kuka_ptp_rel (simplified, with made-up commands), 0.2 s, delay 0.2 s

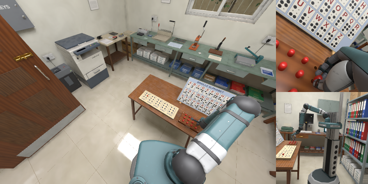R joints 40 64 109 -30 0, 466 -316 59, 0 0 -100, 77 -64 0, 8, tips 15 35 124, 21 58 126, 4 58 125. Torso joints 795. Base. Camera 14 190 962, 62 14 -78, 22 -98 0

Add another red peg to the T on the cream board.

PTP_REL {A1 -2.75, A2 -2.38, A3 2.54, A4 -0.19, A5 -0.04}
GRIP(0.0)
